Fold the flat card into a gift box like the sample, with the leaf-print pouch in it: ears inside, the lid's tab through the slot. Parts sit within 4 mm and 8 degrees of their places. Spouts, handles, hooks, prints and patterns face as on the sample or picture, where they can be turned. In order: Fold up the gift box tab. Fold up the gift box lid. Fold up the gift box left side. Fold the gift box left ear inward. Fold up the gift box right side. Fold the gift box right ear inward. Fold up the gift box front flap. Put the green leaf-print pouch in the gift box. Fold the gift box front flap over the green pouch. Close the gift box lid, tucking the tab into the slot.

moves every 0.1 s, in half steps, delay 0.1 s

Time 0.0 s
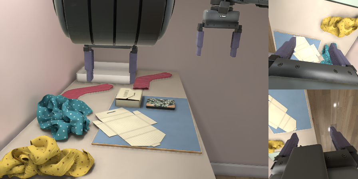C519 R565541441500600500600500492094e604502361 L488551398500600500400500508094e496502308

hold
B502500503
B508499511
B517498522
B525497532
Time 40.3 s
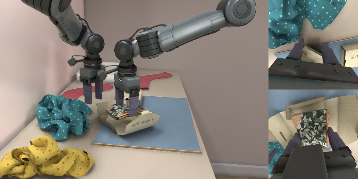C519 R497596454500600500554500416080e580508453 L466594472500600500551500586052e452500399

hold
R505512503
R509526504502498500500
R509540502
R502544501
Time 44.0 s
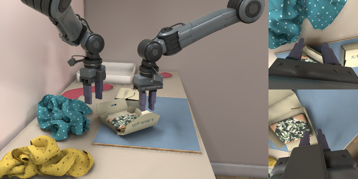C519 R516597461499600501589500546026e597505474 L466594472500600500551500586052e452500399

R501534498500488498474
R489528490
R485512491
R488504493
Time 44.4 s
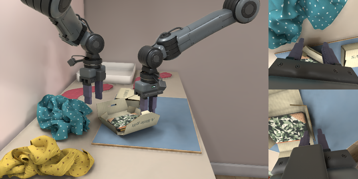C519 R516603460500600500583499555019e594505477 L466594472500600500551500586052e452500399

hold
hold
hold
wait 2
L500466500500500500460
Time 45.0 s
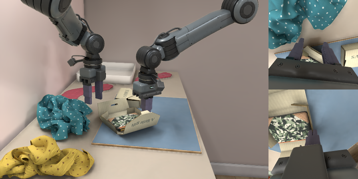C519 R515603460500600501583499555001e593506477 L466594472500600500551500586052e452500399

L505436497500504500460
L529452474500524500460e508508473
L556486449498546500500e505510464
L570502440498556500500
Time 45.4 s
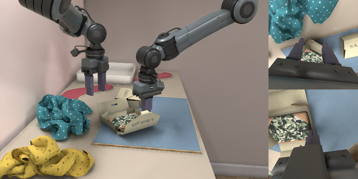C519 R515603460500600501583499555001e593506477 L470584469500600500561500579052e453501395

L568508442500558500500
L557530447500558498500
L544554452500558498500
L535568458500556498463
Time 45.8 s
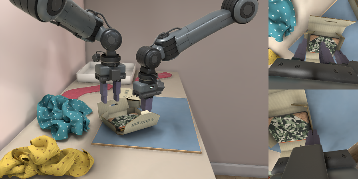C519 R515603460500600500583499555001e593506477 L484589456500600500589500545030e451501389

L529572460500552500500
L517558477502532500500
L504540493
L497520503500502500500
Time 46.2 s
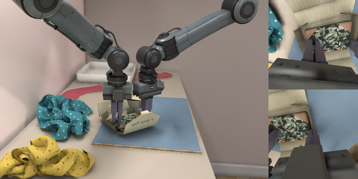C519 R515603460500600500583499555001e593506477 L489603450500600500599500515001e448500391

L495506505
L491500506
L491498506
L493490504
